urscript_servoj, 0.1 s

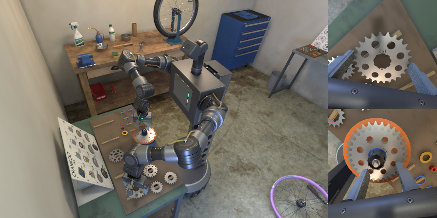R joints 113 -6 -104 105 -68 18 136, 415 37 989, 0 -1 -100, 91 -42 0, 53. L joints 106 37 -123 86 -67 14 2, 577 358 915, 0 -1 -100, 69 -72 1, 107. Torso joints 722. Base. Camera 673 812 1905, -34 -65 -68, -91 42 4
servoj([1.9702, -0.0990, -1.8221, 1.8318, -1.1903, 0.3105, 2.3739]) # right
rq_move(133) # right
servoj([1.8512, 0.6540, -2.1496, 1.5041, -1.1731, 0.2475, 0.0332]) # left
rq_move(7) # left
set_torso([0.722])
set_base([0.000, 0.000, 0.0000])

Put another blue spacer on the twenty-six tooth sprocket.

servoj([2.0069, 0.0046, -1.8146, 1.9446, -1.1897, 0.3236, 2.3825]) # right
servoj([1.9268, 0.6387, -2.1085, 1.6358, -1.2266, 0.2652, 0.0678]) # left
rq_move(37) # left
set_base([0.000, 0.000, 0.0002])
